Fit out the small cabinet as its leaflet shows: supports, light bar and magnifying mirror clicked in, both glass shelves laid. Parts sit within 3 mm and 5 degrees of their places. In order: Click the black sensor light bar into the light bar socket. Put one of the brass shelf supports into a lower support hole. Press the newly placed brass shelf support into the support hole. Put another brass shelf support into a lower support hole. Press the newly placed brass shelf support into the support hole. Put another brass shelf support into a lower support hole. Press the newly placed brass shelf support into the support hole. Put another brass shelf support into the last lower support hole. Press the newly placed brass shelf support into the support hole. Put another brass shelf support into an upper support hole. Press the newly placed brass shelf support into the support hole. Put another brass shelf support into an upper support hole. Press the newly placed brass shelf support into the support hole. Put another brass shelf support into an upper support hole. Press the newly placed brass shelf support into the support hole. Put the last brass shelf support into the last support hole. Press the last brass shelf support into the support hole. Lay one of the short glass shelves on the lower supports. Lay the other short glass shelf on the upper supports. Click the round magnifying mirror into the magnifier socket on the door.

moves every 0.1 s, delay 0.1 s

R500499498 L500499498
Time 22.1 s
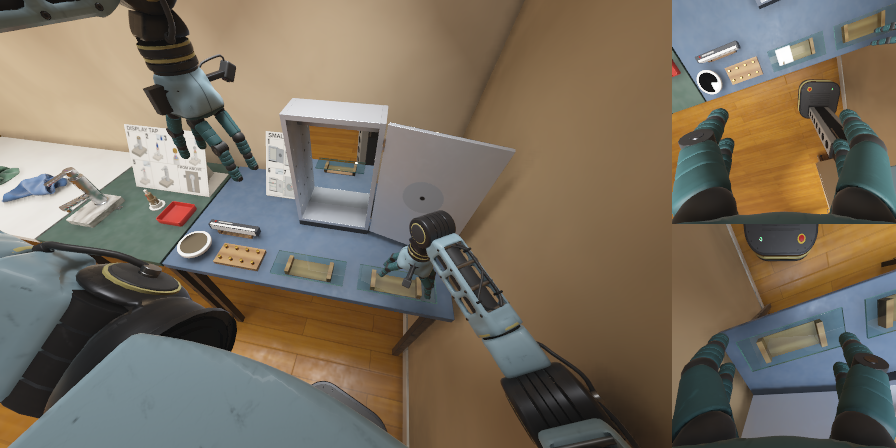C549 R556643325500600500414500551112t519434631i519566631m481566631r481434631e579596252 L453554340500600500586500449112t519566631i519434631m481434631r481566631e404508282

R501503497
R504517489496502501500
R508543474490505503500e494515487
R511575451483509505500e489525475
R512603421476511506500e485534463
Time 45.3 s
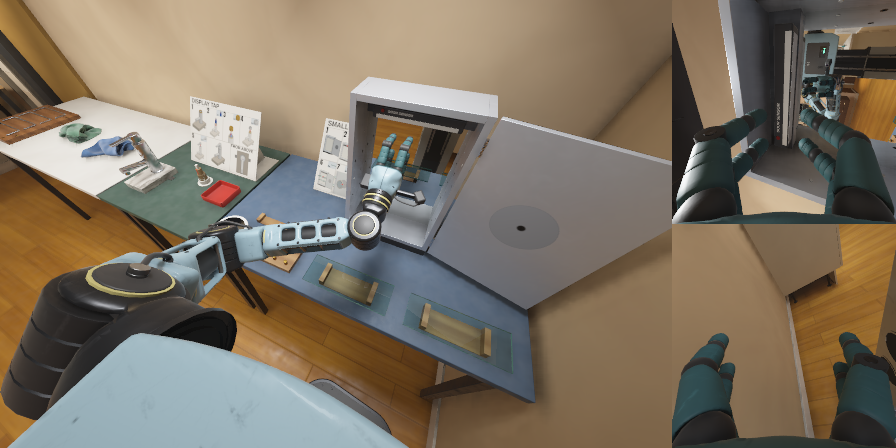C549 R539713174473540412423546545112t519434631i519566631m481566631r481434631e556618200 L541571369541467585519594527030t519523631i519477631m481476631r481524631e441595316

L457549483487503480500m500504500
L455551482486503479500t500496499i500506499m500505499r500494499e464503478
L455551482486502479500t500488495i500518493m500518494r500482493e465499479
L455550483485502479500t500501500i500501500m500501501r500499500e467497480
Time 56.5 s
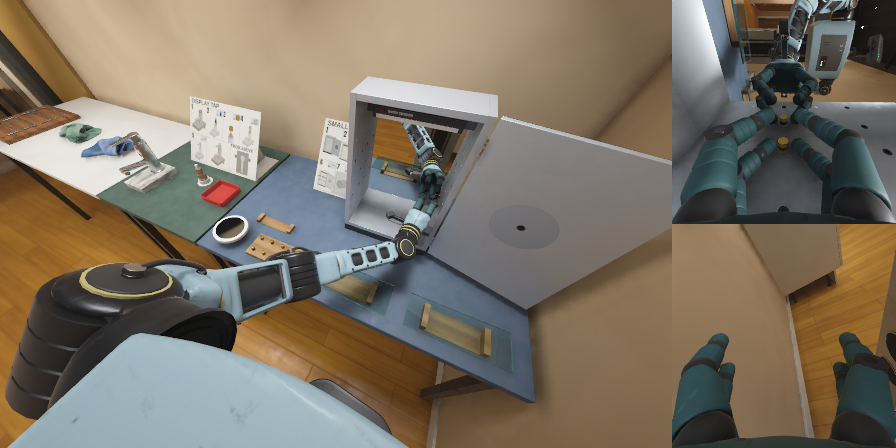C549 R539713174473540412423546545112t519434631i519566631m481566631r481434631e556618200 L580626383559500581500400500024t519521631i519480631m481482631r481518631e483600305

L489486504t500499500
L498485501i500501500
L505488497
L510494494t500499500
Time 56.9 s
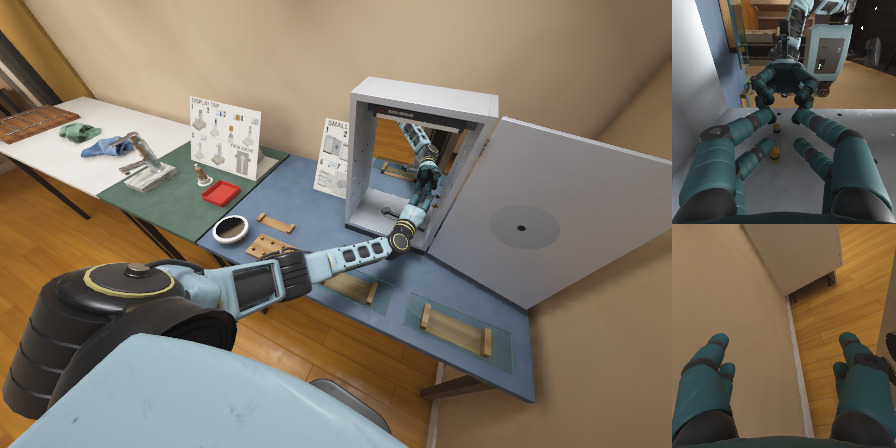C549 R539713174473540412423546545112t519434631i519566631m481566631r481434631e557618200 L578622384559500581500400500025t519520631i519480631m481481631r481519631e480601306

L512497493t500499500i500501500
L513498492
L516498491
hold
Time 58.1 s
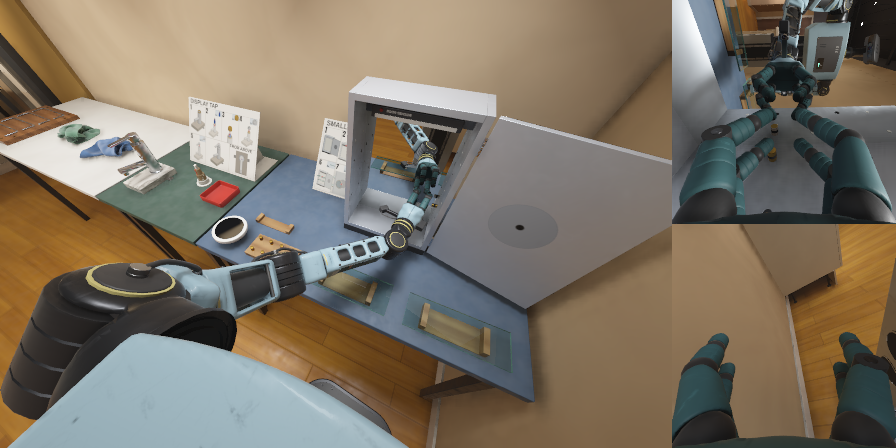C549 R539713174473540412423546545112t519434631i519566631m481566631r481434631e555618200 L569622384559501581507400497022t519519631i519481631m481480631r481519631e466604307

L427507487512500520500m500501500
L428509484512501521500
L429509483512500522500
L429509482513500522500
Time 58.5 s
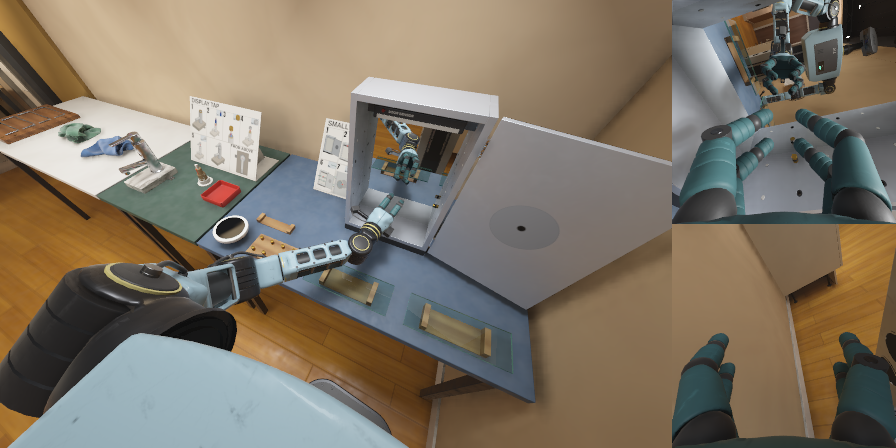C549 R539713174473540412423546544112t519434631i519566631m481566631r481434631e557618200 L547625380558504581528405484022t519519631i519481631m481481631r481519631e443605306

L429509482513500522500e436478494
L429510482513500522500e439472494
L429511482512500522500e444468494
L429512482512499522500e449465493
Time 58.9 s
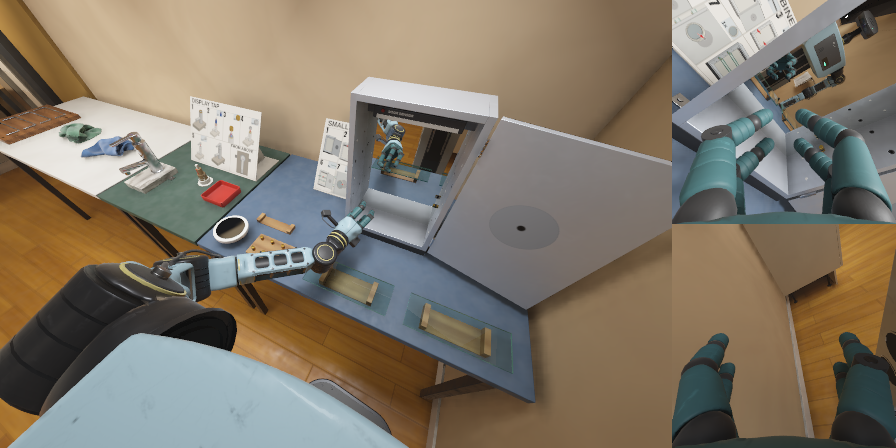C549 R539713174473540412423546544112t519434631i519566631m481566631r481434631e557618200 L523628375557507582551419471022t519519631i519481631m481481631r481519631e422596304

L429512481512499522500
L430512480512499522500
L430513480512499522500
L431514479512498522500
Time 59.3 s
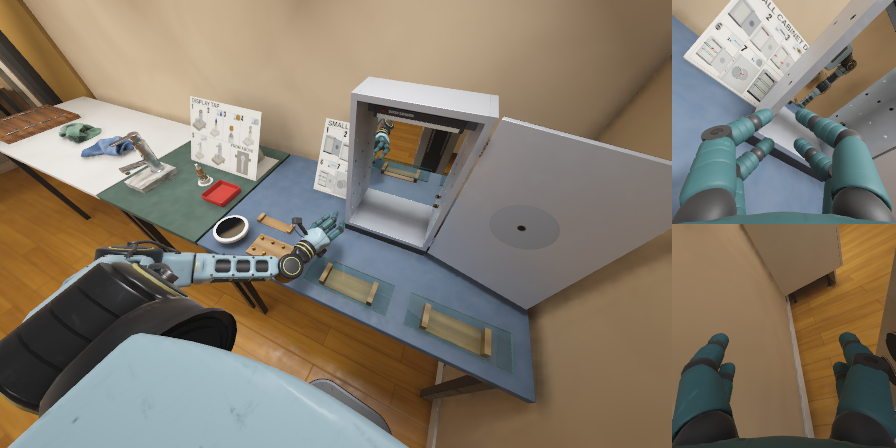C549 R540713174473540412423546544112t519434631i519566631m481566631r481434631e557618200 L499633369554510583569439462022t519519631i519481631m481481631r481519631e408583302

L431515479512498522500
L432516478511498523500
L434518478511498523500
L438519479510498524500
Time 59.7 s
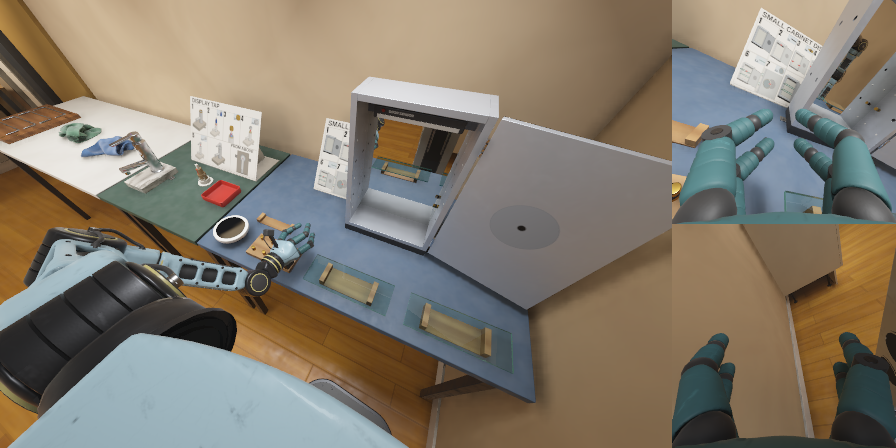C549 R540713174473540412423546544112t519434631i519566631m481566631r481434631e557618200 L476638363550512586583464457022t519519631i519481631m481481631r481519631e401572301

L444521480510498524500
L455524482508498522500
L467526485506498518500
L480528490503499512500
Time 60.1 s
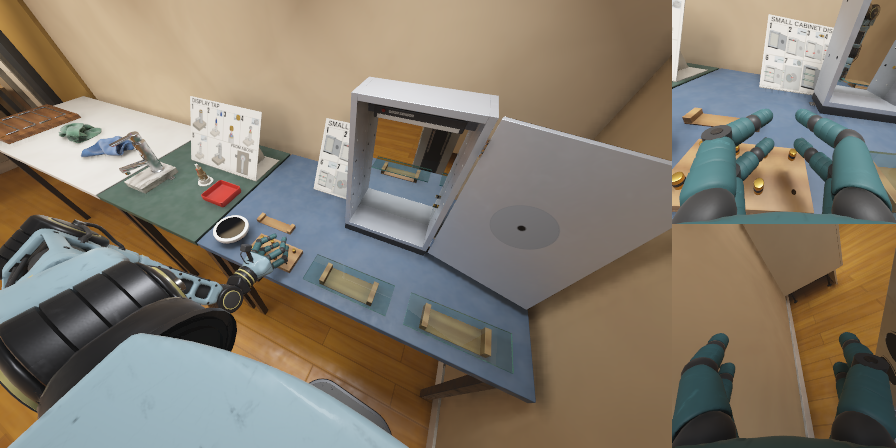C549 R540713174473540412423546545112t519434631i519566631m481566631r481434631e557618200 L458646357545515588589491456022t519519631i519481631m481481631r481519631e399570299

L490527494502499507500
L496520497
L499511498500500502500
L500504499
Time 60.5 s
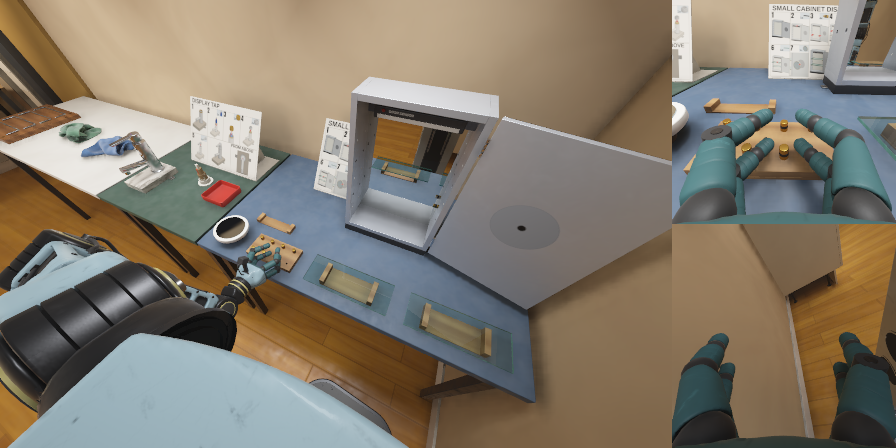C549 R540713174473540412423546545112t519434631i519566631m481566631r481434631e557618200 L454654355543516589590500456022t519519631i519481631m481481631r481519631e400575297

hold
hold
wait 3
L502499500
hold
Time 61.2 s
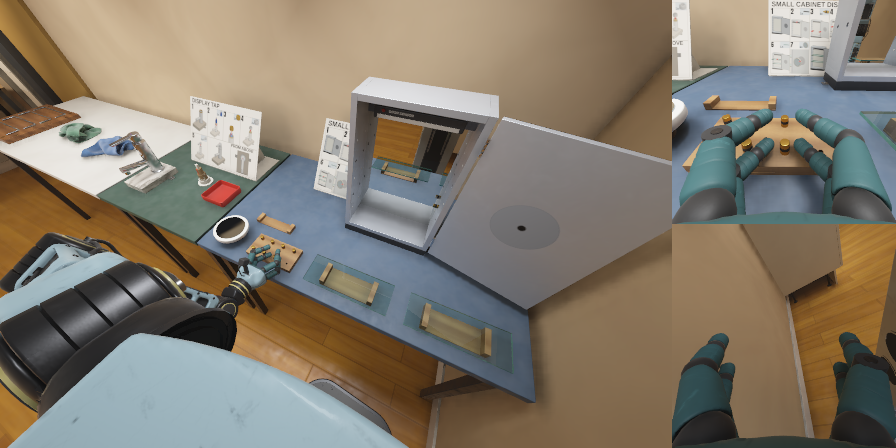C549 R540713174473540412423546545112t519434631i519566631m481566631r481434631e557618200 L454655355543517589590500456022t519519631i519481631m481481631r481519631e400575297

hold
hold
L501499499t500495500i500505500m500506500r500495500
hold
L502499499t500494500i500505500m500506500r500495500
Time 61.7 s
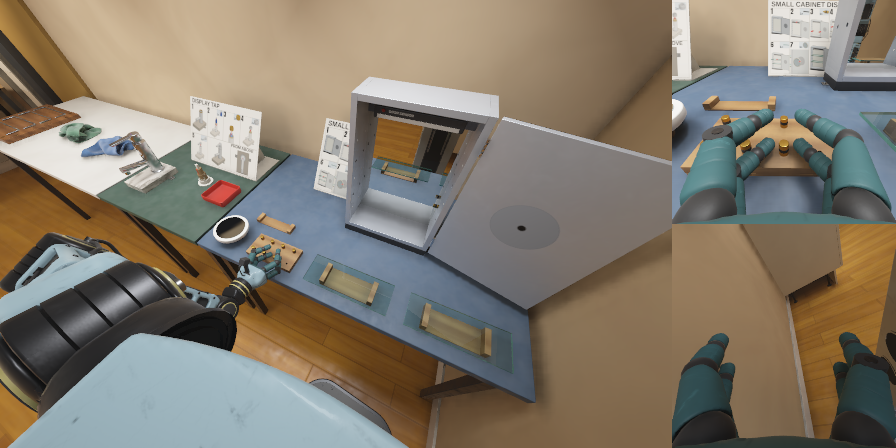C549 R540713174473540412423546545112t519434631i519566631m481566631r481434631e557618200 L454654355543517589590500456016t519516631i519484631m481485631r481516631e400575297

Lt500494500i500505500m500506500r500495500
Lt500494500i500505500m500506500r500495500
Lt500494500i500505500m500501500r500495500
Lt500494500i500505500r500500499
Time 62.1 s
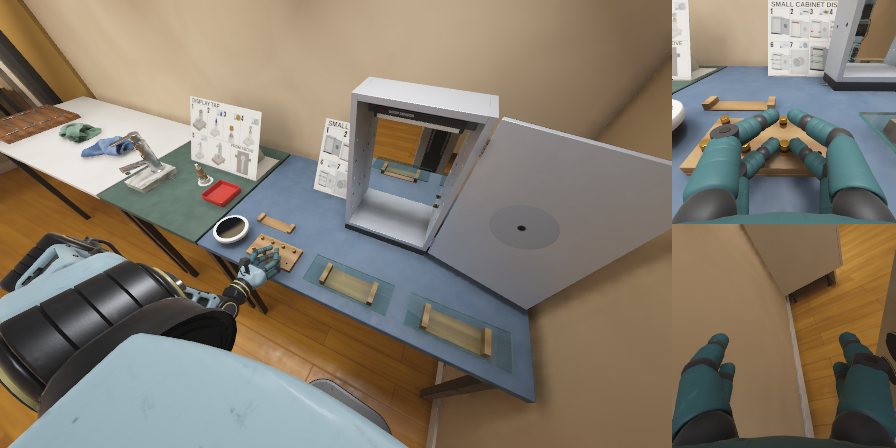C549 R540713174473540412423546545112t519434631i519566631m481566631r481434631e557618200 L455654355543517589590500456004t519509631i519489631m481488632r481513632e400575297

Lt500495500i500505500
Li500505500
Lt500498499i500503499m500506498r500495499
Lt500495497i500508496m500512496r500489497
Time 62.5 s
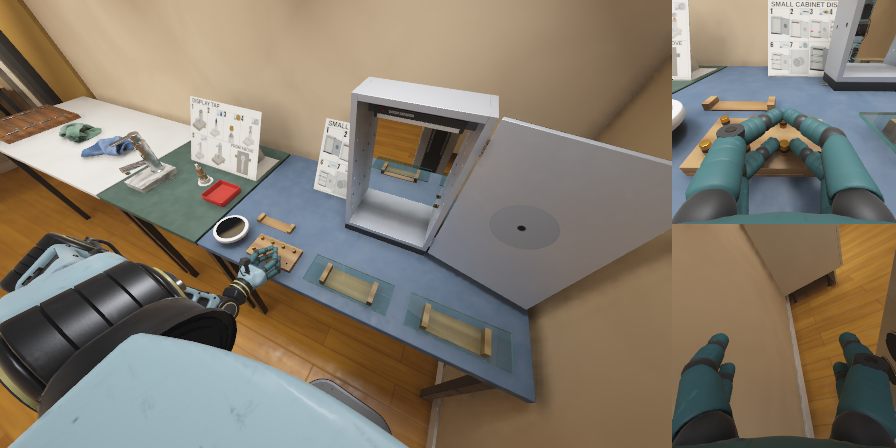C549 R540713174473540412423546545112t519434631i519566631m481566631r481434631e557618200 L455654355543517589590500456000t519506632i519492632m481487632r481514631e400575297

Lt500497498i500504497m500508497r500493498
hold
Lr500494498
hold
L501495499
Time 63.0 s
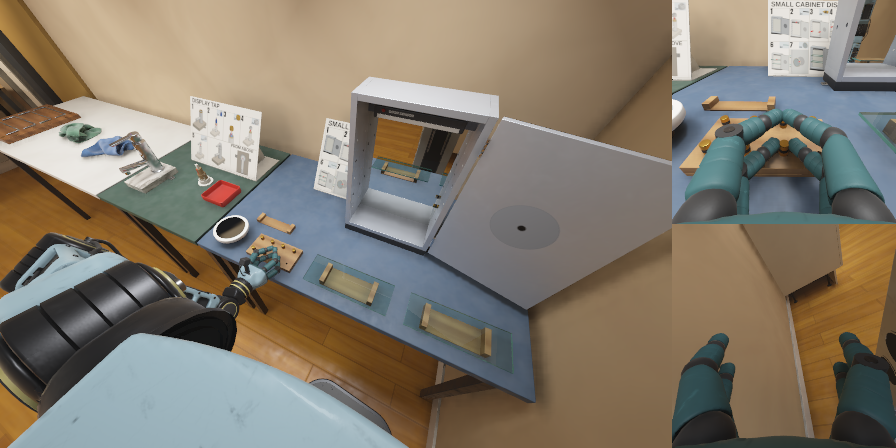C549 R540713174473540412423546545112t519434631i519566631m481566631r481434631e557618200 L455654355543517589590500456000t519505631i519492631m481488632r481512631e400575297

L501487499
L502481499500500499500
L506479499500499497500
L513482500498499493500
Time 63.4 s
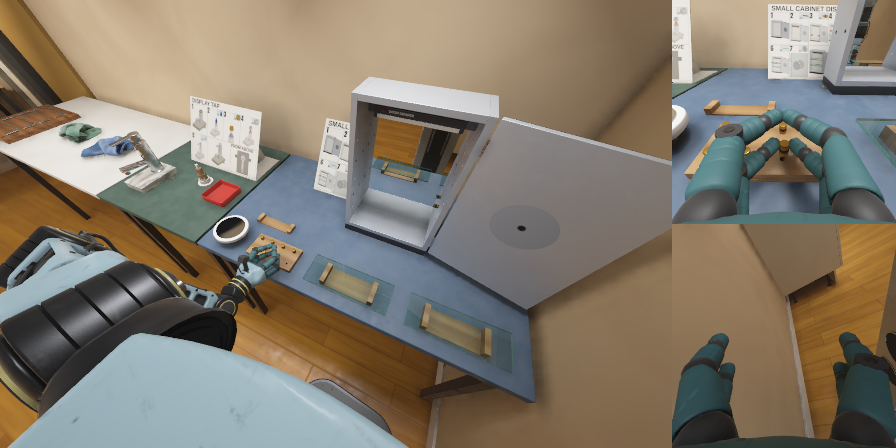C549 R540713174473540412423546544112t519434631i519566631m481566631r481434631e557618200 L455650355543517589590499457000t519505631i519492631m481489632r481513631e400571298

L521486500497498489500
L530490501496498484500
L539493501495497480500t500498499
L547493503493498478500
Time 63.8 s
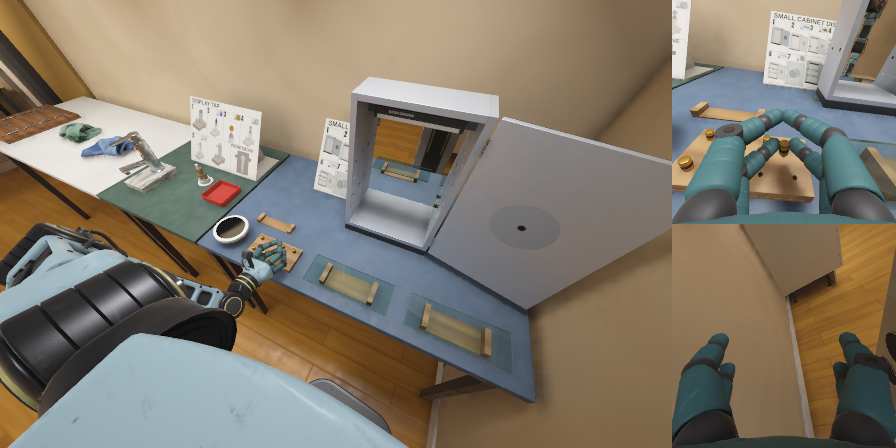C549 R540713174473540412423546545112t519434631i519566631m481566631r481434631e557618200 L464646355543514589590482459000t519505631i519492631m481489632r481513631e400573298

L554492504492498477500e512525499
L558489506491499477500
L562487507490499478500
L564485508489500478500
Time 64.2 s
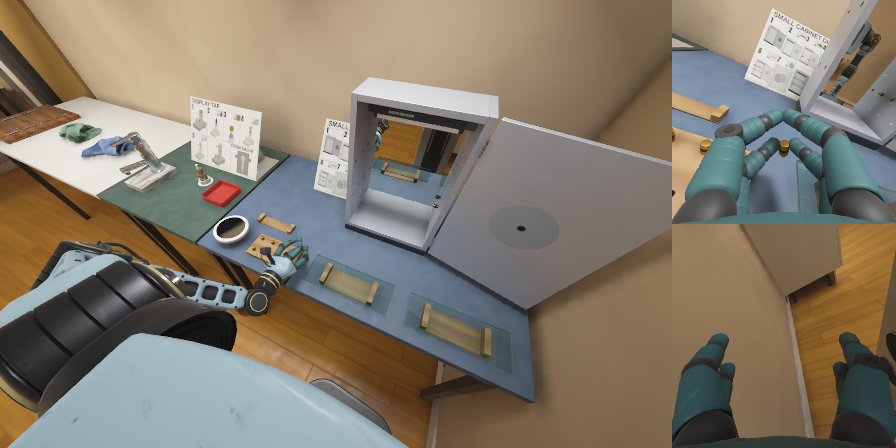C549 R540714174473540412423546545112t519434631i519566631m481566631r481434631e557618201 L482643357544512589582455465000t519505631i519492631m481489632r481513631e405583298

L566484509489500478500i500503499
L568483510489500478500
L569482510488500478500t500499499
L569482511488501478500
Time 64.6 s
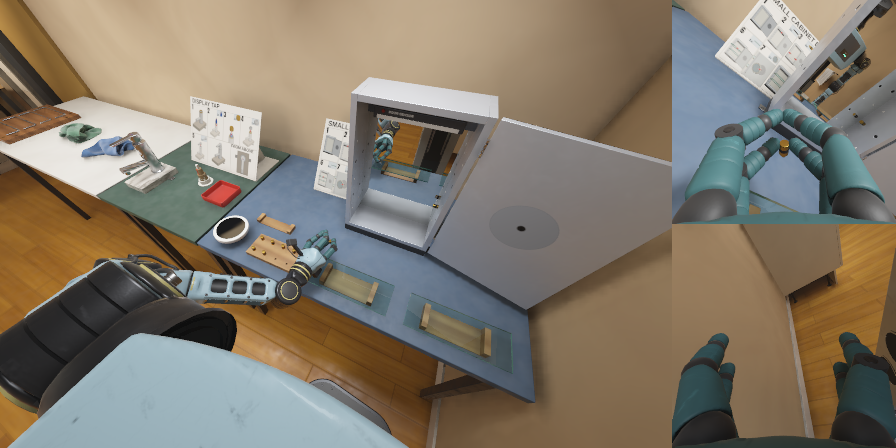C549 R540714174473540412423546545112t519434631i519566631m481566631r481434631e557618201 L505638360547512588568432473000t519505631i519492631m481489632r481513631e414594298

L569482511488501478500e542529507
L569483511489501478500t500498499
L569483511489502478500
L568484512489502478500
